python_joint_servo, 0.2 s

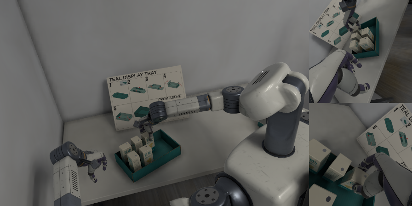R joints 80 9 -86 71 46 -74 69, 679 25 102, 0 0 -100, 100 -4 0, 33, tips 15 21 125, 23 68 125, 6 69 125, -10 42 56, -22 42 51. L joints 73 66 -66 90 108 -70 -43, 556 331 172, 0 0 -100, -47 88 0, 30, tips 15 -15 125, 15 -78 125, 6 -44 74, -10 -40 66, -22 -39 60. Torso joints 638. Base. Camera -223 536 987, 70 -45 -56, -60 -80 -11
right.servo_j([1.401, 0.157, -1.499, 1.238, 0.799, -1.287, 1.205])
right.gripper.move(0.033)
right.move_thumb(0.015, 0.021, 0.125)
right.move_index(0.023, 0.068, 0.125)
right.move_middle(0.006, 0.069, 0.125)
right.move_ring(-0.010, 0.042, 0.056)
right.move_little(-0.022, 0.042, 0.051)
left.servo_j([1.280, 1.158, -1.157, 1.566, 1.884, -1.225, -0.756])
left.gripper.move(0.030)
left.move_thumb(0.015, -0.015, 0.125)
left.move_index(0.015, -0.078, 0.125)
left.move_middle(0.006, -0.044, 0.074)
left.move_ring(-0.010, -0.040, 0.066)
left.move_little(-0.022, -0.039, 0.060)
torso.move(0.638)
base.move(0.000, 0.000, 0.000)

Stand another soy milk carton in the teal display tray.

right.servo_j([1.399, 0.157, -1.500, 1.235, 0.800, -1.285, 1.204])
right.gripper.move(0.032)
right.move_thumb(0.015, 0.020, 0.125)
right.move_index(0.023, 0.069, 0.126)
right.move_ring(-0.010, 0.041, 0.057)
left.servo_j([1.280, 1.156, -1.157, 1.563, 1.884, -1.226, -0.757])
left.move_thumb(0.014, -0.016, 0.125)
left.move_little(-0.021, -0.039, 0.060)
